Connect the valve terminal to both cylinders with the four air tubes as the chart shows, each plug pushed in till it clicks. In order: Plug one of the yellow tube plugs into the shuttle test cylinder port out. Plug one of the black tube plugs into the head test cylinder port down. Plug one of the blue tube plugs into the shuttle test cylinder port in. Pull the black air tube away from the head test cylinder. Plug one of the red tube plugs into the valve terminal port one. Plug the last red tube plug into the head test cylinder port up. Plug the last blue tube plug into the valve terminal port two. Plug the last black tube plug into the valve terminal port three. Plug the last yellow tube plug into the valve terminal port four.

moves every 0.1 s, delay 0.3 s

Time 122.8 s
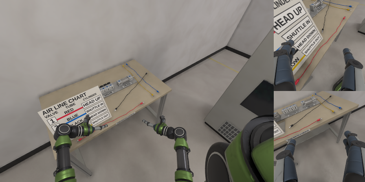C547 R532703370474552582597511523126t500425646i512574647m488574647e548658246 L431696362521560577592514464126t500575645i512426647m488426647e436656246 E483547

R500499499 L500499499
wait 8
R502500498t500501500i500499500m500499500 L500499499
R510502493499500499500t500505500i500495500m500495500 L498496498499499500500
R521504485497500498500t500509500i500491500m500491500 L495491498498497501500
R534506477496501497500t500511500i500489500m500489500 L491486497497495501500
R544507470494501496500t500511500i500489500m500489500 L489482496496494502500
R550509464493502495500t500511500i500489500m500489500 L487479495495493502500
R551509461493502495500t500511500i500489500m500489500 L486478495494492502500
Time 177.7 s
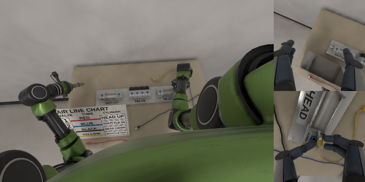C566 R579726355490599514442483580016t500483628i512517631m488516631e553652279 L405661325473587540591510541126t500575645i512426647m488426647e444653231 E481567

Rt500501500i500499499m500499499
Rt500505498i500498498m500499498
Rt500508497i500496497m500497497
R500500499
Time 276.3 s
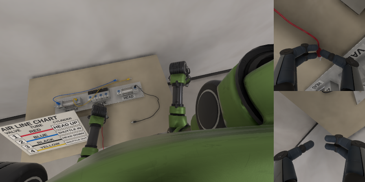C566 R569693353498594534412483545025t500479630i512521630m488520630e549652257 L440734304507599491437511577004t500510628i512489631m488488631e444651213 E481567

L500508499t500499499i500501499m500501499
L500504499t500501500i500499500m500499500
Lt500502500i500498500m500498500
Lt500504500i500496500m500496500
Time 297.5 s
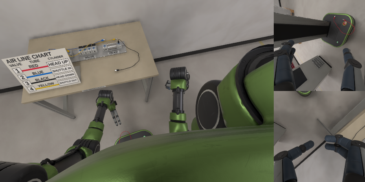C566 R561696340485596523412477540025t500479630i512521630m488520630e548651249 L463738299526573437473568568126t500575646i512426646m488426647e446652243 E481567

hold
hold
R500500499
R500501499 L499501499
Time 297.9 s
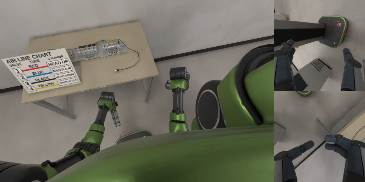C566 R561696340485596523412477540025t500479630i512521630m488520630e548651249 L463739299521577439475564573126t500575646i512426646m488426647e446652241 E481567

R500504499e500505500 L499504499e500505500
R500508499e500509500 L500508499e500509500
R500513498e500514500 L500513499e500514500
R500517499e500518500 L500517499e500518500
R500521499e500523500 L500522499e500523500
R500526499e500527501 L500526499e500527500
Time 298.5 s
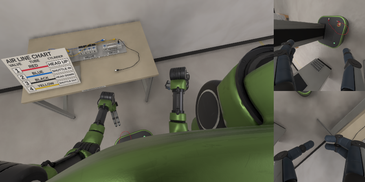C566 R561697340485596523412477540025t500479630i512521630m488520630e548651249 L462739299521577439475564573126t500575646i512426646m488426647e446652241 E481567

R500529499e500529500 L500529499e500529501
R500533499e500529500 L500533499e500529502
R500534499e500529499 L500534499e500528503
R500532499e500528500 L500532499e500528502
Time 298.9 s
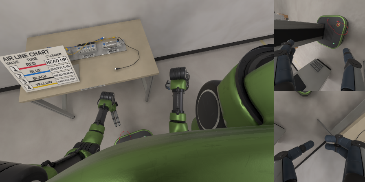C566 R561697340485596523412477540025t500479630i512521630m488520630e548651249 L462739299521577439475564572126t500575646i512426646m488426647e446652241 E481567

R500529498e500528500 L500529499e500528501
R500527498e500528500 L500527499e500528500
R500527498e500528500 L500527499e500528500
R500528499e500528500 L500528499e500528500
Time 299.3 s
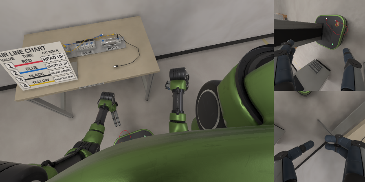C566 R561698340485596523412477540025t500479630i512521630m488520630e548652249 L462741299521577439475564572126t500575646i512426646m488426647e446653242 E481567

R500527499e500528501 L500528499e500528500
R500528499e500528501 L500529499e500528500
R500527499e500528501 L500527500e500528500
R500527499e500528501 L500527500e500528500
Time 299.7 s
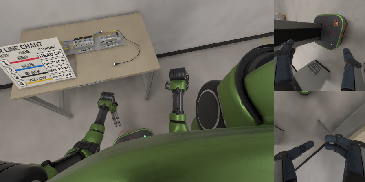C566 R561698340485596523412477540025t500479630i512521630m488520630e548651249 L463741299521577439475564572126t500575646i512426646m488426647e446652242 E481567

R500528499e500528500 L500528500e500528500
R500528499e500529500 L500528499e500528500
R500528499e500529501 L500528499e500529499
R499529499e500529500 L500529499e500529500
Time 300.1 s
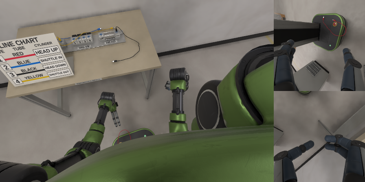C566 R561698340485596523412477540025t500479630i512521630m488520630e548651249 L463741299521577439475564572126t500575646i512426646m488426647e446652242 E481567

R499528499e500529501 L500529499e500529500
R500528499e500529501 L499529499e500529500
R500527499e500529501 L499527499e500529499
R500527499e500529501 L500527499e500529499
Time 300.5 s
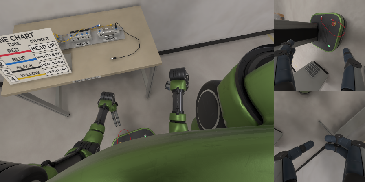C566 R561698340485596523412477540025t500479630i512521630m488520630e548651249 L463741299521577439475564573126t500575646i512426646m488426647e446652242 E481567

R500528499e500529500 L500528499e500529500
R500528499e500529500 L500529499e500529500
R500530499e500529500 L500530500e500529501
R500529499e500529501 L500529500e500529500
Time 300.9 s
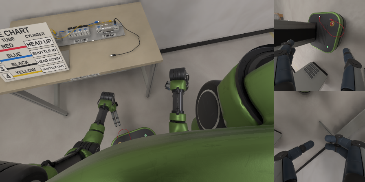C566 R561698340485596523412477540025t500479630i512521630m488520630e548651249 L462741299521577439475564573126t500575646i512426646m488426647e446652242 E481567

R500529499e500529500 L500529500e500529500
R500527499e500529501 L500527499e500529499
R500528499e500529501 L500528499e500529499
R500528499e500529501 L500528499e500529499
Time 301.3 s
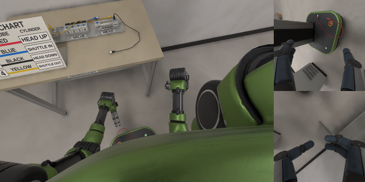C566 R561698340485596523412477540025t500479630i512521630m488520630e548652249 L462741299521577439475564572126t500575646i512426646m488426647e446653242 E481567

R500528499e500529501 L500529499e500529500
R500528500e500529501 L500528499e500529500
R500528500e500529501 L500528500e500529500
R500529499e500529500 L500528500e500529500
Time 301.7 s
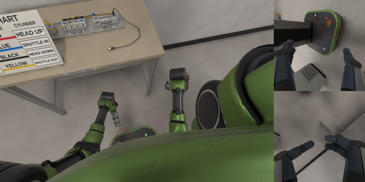C566 R561698340485596523412477540025t500479630i512521630m488520630e548652249 L462741299521577439475564573126t500575646i512426646m488426647e446653242 E481567

R500528499e500529500 L500529500e500529500
R500528499e500529500 L500529499e500529500
R500528499e500529500 L500528499e500529499
R500529499e500529500 L500528499e500529499
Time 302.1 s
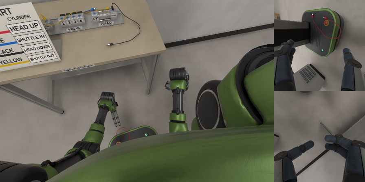C566 R561698340485596523412477540025t500479630i512521630m488520630e548651249 L462741299521577439475564573126t500575646i512426646m488426647e446652242 E481567

R500528499e500529500 L500528499e500529499
R500526499e500529501 L500526499e500529499
R500522499e500529501 L500523500e500529497
R500518500e500524501 L500518500e500524498
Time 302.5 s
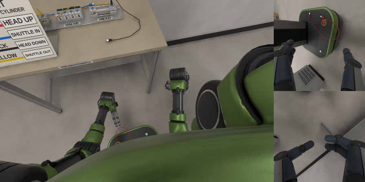C566 R561698340485596523412477540025t500479630i512521630m488520630e548652249 L463741299521577439475564573126t500575646i512426646m488426647e446653242 E481567

R500513500e500518501 L500514500e500518498
R500508500e500511501 L500509500e500511499
hold
hold
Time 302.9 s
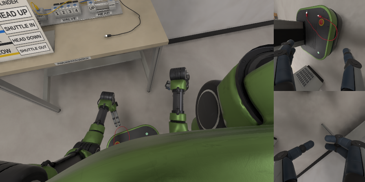C566 R561697340485596523412477540025t500479630i512521630m488520630e548651249 L463739299521577439475564572126t500575646i512426646m488426647e446652241 E481567

hold
hold
R499501499
R499504499e500504500 L500504499e500504500
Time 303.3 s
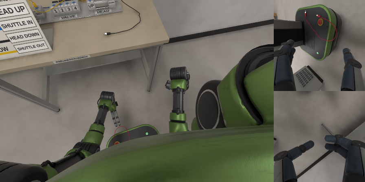C566 R561696340485596523412477540025t500479630i512521630m488520630e548651249 L463739299521577439475564573126t500575646i512426646m488426647e446652241 E481567

R500510499e500510500 L500510499e500510500
R500518499e500518500 L500518499e500518500
R500525499e500524500 L500525500e500524500
R500532499e500528500 L500532500e500527502
R500535500e500529500 L500535500e500529503
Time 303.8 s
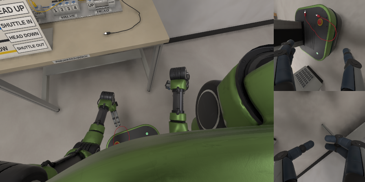C566 R561696340485596523412477540025t500479630i512521630m488520630e548651249 L463739299521577439475564573126t500575646i512426646m488426647e446651241 E481567

R500533500e500529500 L500533499e500529502
R500531499e500529500 L500531499e500529500
R500529499e500529500 L500529499e500529499
R500529499e500529500 L500529499e500529500
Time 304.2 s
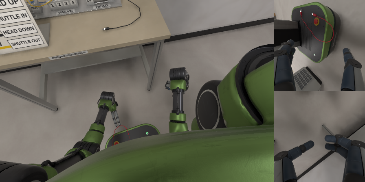C566 R561698340485596523411477540025t500479630i512521630m488520630e548650249 L463741300521577439475564573126t500575646i512426646m488426647e446651242 E481567

R500528499e500529500 L500529499e500529500
R500528499e500529500 L500529500e500529500
R500528499e500529500 L500528500e500529500
R500528499e500529501 L499527500e500529499
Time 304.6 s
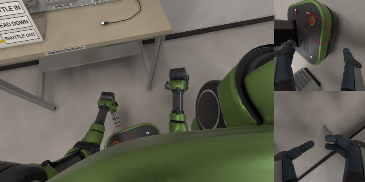C566 R561698340485596523412477540025t500479630i512521630m488520630e548651249 L463741299521577439475564572126t500575646i512426646m488426647e446652242 E481567

R500528500e500529501 L499527500e500529499
R500528500e500529501 L500529499e500529500
R500528500e500529501 L500529499e500529500
R500528499e500529500 L500528500e500529500
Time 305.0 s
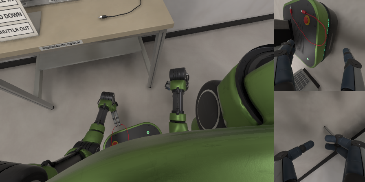C566 R561698340485596523412477540025t500479630i512521630m488520630e548651249 L462741299521577439475564573126t500575646i512426646m488426647e446652242 E481567

R500524499e500529501 L500524500e500529498
R500518499e500525501 L500518500e500525497
hold
hold
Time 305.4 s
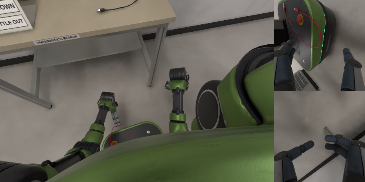C566 R561698340485596523412477540025t500479630i512521630m488520630e548651249 L462740300521577439475564573126t500575646i512426646m488426647e446652242 E481567

hold
hold
L504513491
L508524482
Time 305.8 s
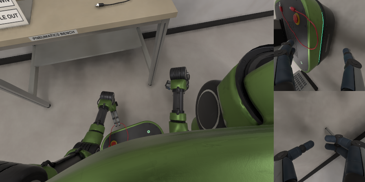C566 R561696340485596523412477540025t500479630i512521630m488520630e548651249 L462739299521577439475564572126t500575646i512426646m488426647e446652241 E481567

L510532475
L510531475
L508526479
L506520483
L504513489
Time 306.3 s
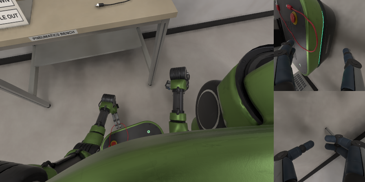C566 R561696340485596523412477540025t500479630i512521630m488520630e548651249 L465746295521577439475564572126t500575646i512426646m488426647e446652240 E481567

L502508493
hold
hold
hold
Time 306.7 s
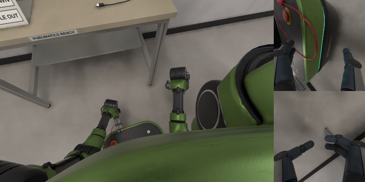C566 R561696340485596523412477540025t500479630i512521630m488520630e548651249 L467752289521576439475564572126t500575646i512426646m488426647e446652239 E481567

Lt500496500i500505500m500504500
Lt500495500m500505500
Li500505500m500505500
Lt500496500i500505500m500504500
Lt500496500i500505500m500504500
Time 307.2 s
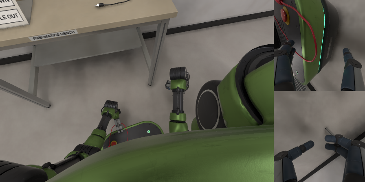C566 R561696340485596523412477540025t500479630i512521630m488520630e548651249 L467753289521577439475564572126t500573646i512429647m488429647e446652239 E481567

Li500505500m500504500
Lt500497500i500504500m500504500
Lt500497500i500504500m500504500
Lt500497500i500504500m500504500
Lt500497500i500504500m500504500
Lt500497500i500504500m500504500
Lt500497500i500504500m500504500
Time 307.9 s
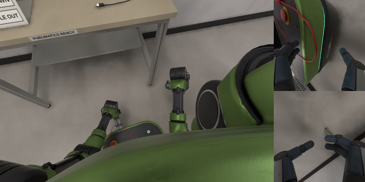C566 R561696340485596523412477540025t500479630i512521630m488520630e548651249 L467753289521577439475564572103t500562646i512442647m488441647e446652239 E481567

Lt500497499i500504500m500504500
Lt500497499i500505500m500504500
Lt500497500i500505500m500504500
Lt500495500i500505500m500504500
Lt500495500i500505500m500504500
Lt500496500i500505500m500504500
Lt500495500i500501500m500504500
Lt500495500i500499500m500504500
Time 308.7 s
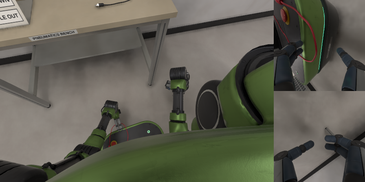C566 R561696340485596523412477540025t500479630i512521630m488520630e548651249 L467753289521577439475564572091t500556646i512449647m488447647e446652239 E481567

Li500499500m500505500
Lt500495500m500499500
Lt500495500m500499500
Lt500495499
Lt500495496
Lt500495494
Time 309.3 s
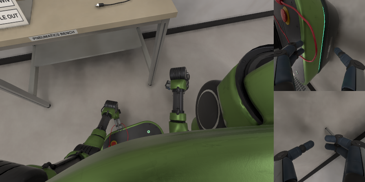C566 R561696340485596523412477540025t500479630i512521630m488520630e548651249 L467753289521577439475564572082t500549646i512450647m488451647e446652239 E481567

Lt500495493
Lt500496493
Lt500496493
Lt500495493
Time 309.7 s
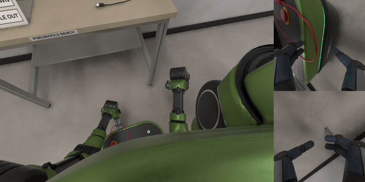C566 R561696340485596523412477540025t500479630i512521630m488520630e548651249 L467753289521577439475564572075t500542642i512450647m488450647e446652239 E481567

Lt500495494
Lt500495496
Lt500495498
Lt500496499
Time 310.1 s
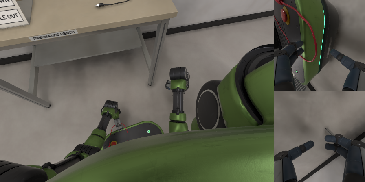C566 R561696340485596523412477540025t500479630i512521630m488520630e548651249 L467753289521577439475564572069t500536633i512450647m488450647e446652239 E481567

Lt500495500
Lt500495500
Lt500495500
Lt500495500
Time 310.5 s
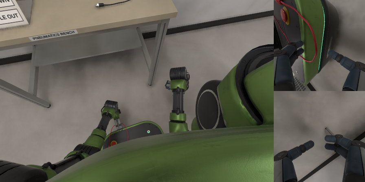C566 R561696340485596523412477540025t500479630i512521630m488520630e548651249 L467753289521577439475564572062t500529629i512450647m488450647e446652239 E481567

Lt500495500
Lt500495500
Lt500495500
Lt500495500
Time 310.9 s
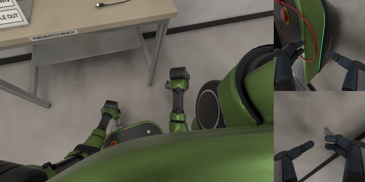C566 R561696340485596523412477540025t500479630i512521630m488520630e548651249 L467753289521577439475564572056t500523629i512450647m488450647e446652239 E481567

Lt500495500
Lt500495500
Lt500495500
Lt500495500
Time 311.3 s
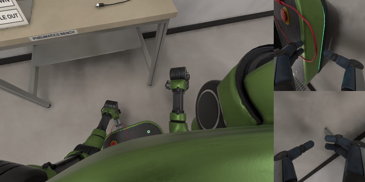C566 R561696340485596523412477540025t500479630i512521630m488520630e548651249 L467753289521577439475564572050t500517629i512450647m488450647e446652239 E481567

Lt500500499i500501500m500501500
Lt500498498i500504500m500504500
Lt500499500i500505500m500505500
Lt500500501i500501500m500501500
Lt500498499i500503500m500502500
Lt500499499i500501500m500501500
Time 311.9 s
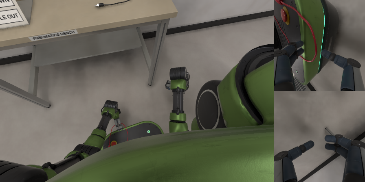C566 R561696340485596523412477540025t500479630i512521630m488520630e548651249 L467753289521577439475564572045t500513629i512451646m488451647e446652239 E481567

Lt500497498i500504500m500504500
Lt500496498i500505500m500505500
hold
hold
hold
Lt500501500i500502500m500502500
Lt500499499i500505500m500505500
Lt500498499
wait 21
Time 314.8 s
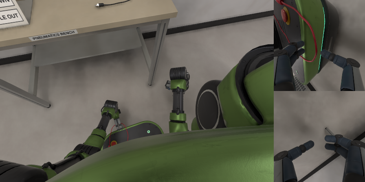C566 R561696340485596523412477540025t500479630i512521630m488520630e548651249 L466753289521576439475565572041t500511628i512453646m488453646e446652239 E481567

hold
Lt500498500
hold
Lt500502501i500501500m500501500
Lt500499499i500504500m500504500
Lt500498499i500506500m500505500
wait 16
L501500501t500499499i500503500m500503500
L500500503t500499500i500501500m500501500
L498500508t500501500i500499500m500499500
L496500514t500503500i500497500m500497500
L494500520t500505500i500496500m500496500
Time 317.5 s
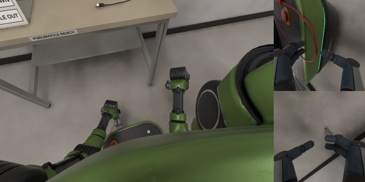C566 R561696340485596523412477540025t500479630i512521630m488520630e548651249 L466753289521576439475565572041t500511628i512453646m488453646e446652239 E481567

L493500522t500510500i500494500m500494500
L492499524t500522506i500487500m500487500
L500500500t500531516i500487500m500487500
Lt500524515i500493500m500493500
